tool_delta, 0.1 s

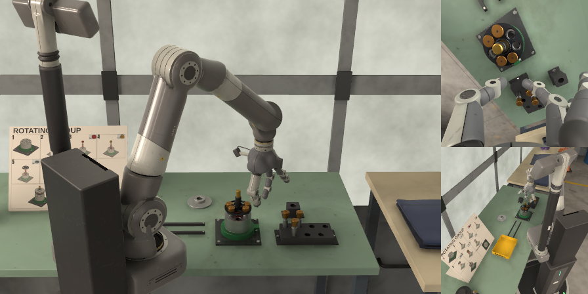R 138 938 1569, 0 100 0, 52 0 85, 31, tips 0 -28 176, 30 124 157, 0 26 178, -30 125 157. Camera 1088, 0 44 90, 100 -1 0

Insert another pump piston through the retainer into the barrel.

R462530511500500500501t500500500i500500500m500501500r500499501
